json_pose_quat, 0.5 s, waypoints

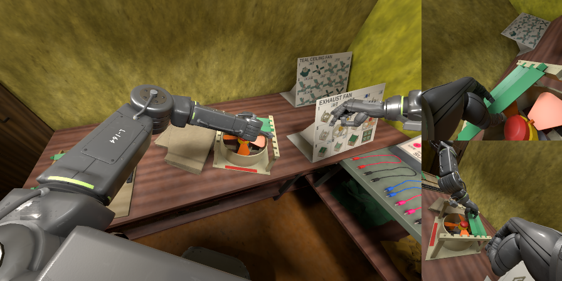R 581 -285 1082, 6 30 -95, 58 77 28, 0, tips 18 37 68, 15 40 104, 5 36 63, -8 34 56, -18 32 50. L 645 -18 952, 35 5 -93, -93 -5 -36, 13, tips 13 -21 105, 13 -57 105, 5 -37 54, -9 -36 49, -18 -34 44. Base. Head 14 49. Camera 131 17 1414, 64 16 -75, 24 -97 0
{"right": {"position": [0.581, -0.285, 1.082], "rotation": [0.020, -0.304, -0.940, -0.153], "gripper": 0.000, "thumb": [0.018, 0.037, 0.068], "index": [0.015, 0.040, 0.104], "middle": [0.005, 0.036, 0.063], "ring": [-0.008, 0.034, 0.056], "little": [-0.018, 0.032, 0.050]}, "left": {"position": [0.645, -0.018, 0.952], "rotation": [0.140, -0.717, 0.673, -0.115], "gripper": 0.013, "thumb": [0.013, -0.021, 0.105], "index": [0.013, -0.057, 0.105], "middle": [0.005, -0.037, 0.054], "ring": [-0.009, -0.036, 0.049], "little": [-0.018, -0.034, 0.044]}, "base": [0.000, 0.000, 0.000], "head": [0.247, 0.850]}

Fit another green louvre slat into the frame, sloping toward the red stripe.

{"right": {"rotation": [0.019, -0.304, -0.940, -0.152], "index": [0.015, 0.039, 0.105]}, "left": {"position": [0.645, -0.022, 0.948], "rotation": [0.136, -0.718, 0.672, -0.122], "gripper": 0.000, "thumb": [0.012, -0.029, 0.103], "index": [0.014, -0.049, 0.104], "ring": [-0.009, -0.035, 0.048]}}
